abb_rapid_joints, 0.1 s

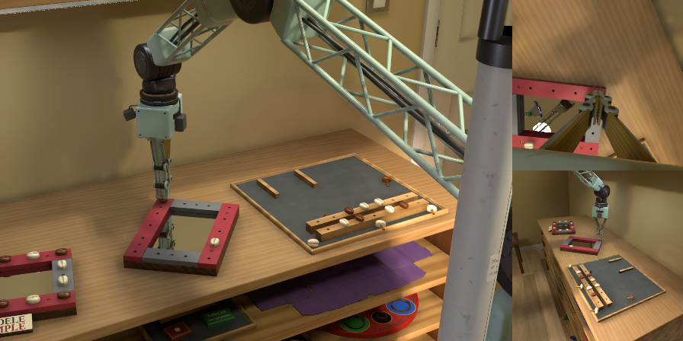R joints -9 65 60 0 54 -42, 1038 154 845, 1 1 -100, 78 -63 0, 0. Torso joints 160. Camera -496 745 1681, 79 -44 -43, -48 -88 1
MoveAbsJ [-8.6,65.4,60.0,0.3,54.2,-42.5], vmax, fine, tool0;
g_MoveTo 0.0;
Set_torso [159.7];

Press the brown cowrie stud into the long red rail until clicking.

MoveAbsJ [-8.6,66.8,59.4,0.1,53.9,-42.4], vmax, fine, tool0;
Set_torso [158.6];
